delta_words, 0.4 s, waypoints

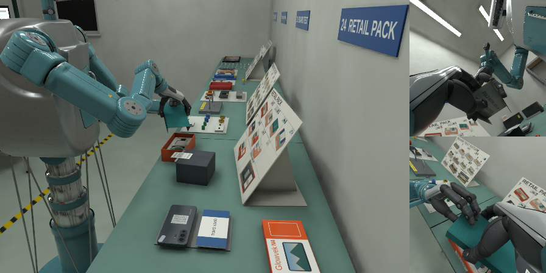R -130 378 1217, -10 96 26, 97 4 24, 80, tips 13 1 123, 21 99 123, 4 94 125. L -135 363 1247, 3 21 -98, -7 98 20, 22, tips 15 -29 124, 21 -65 125, 4 -66 125. Base. Camera 537, 0 37 93, 100 1 0

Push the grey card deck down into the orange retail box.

R right 0 close 15t500502500i500499500m500496500 L left 4 up 5 away 19 open 1t500501500i500499500m499500500
